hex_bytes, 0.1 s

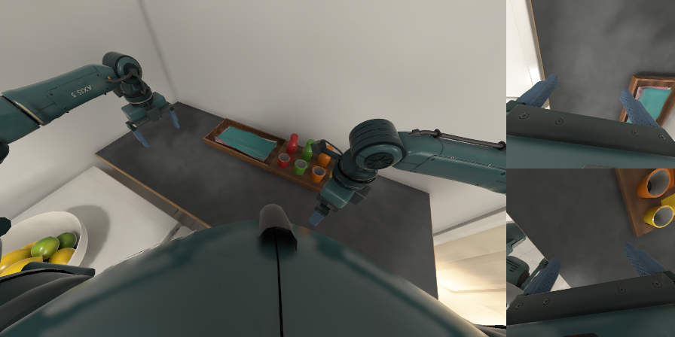R 186 388 195, 1 100 3, 69 -3 72, 110. L -314 379 453, 2 100 3, 63 -3 78, 110. Base. Head 6 52. Camera 530, 0 78 62, 100 0 0

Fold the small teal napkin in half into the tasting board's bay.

7BA7FD7F880E80980F00080E7D47F781E7F8809000800800800800800
